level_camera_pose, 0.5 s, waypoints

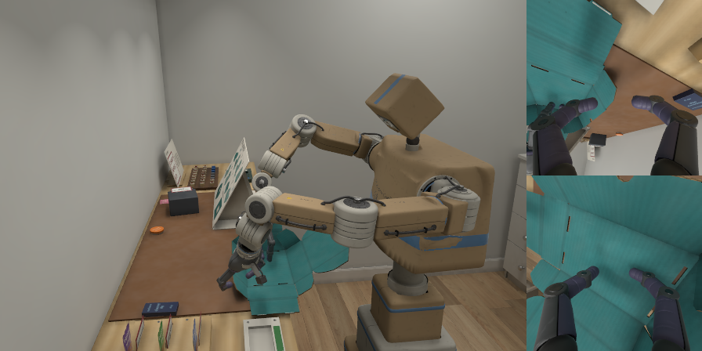R -10 658 1216, 3 92 -40, -38 38 85, 44, tips 0 -31 146, 0 30 146. L -84 623 1009, -22 87 44, -82 8 -57, 45, tips 0 31 130, 0 -30 130. Base. Camera 693, -1 30 95, 100 3 0
R497665554503592460462538585044t500500500i500500500 L479656502478587544418508443045t500500500i500500500 B500500500

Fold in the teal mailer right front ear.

R498667554503591459463539584070i500524503 L480665504478587544418508443045i500499500
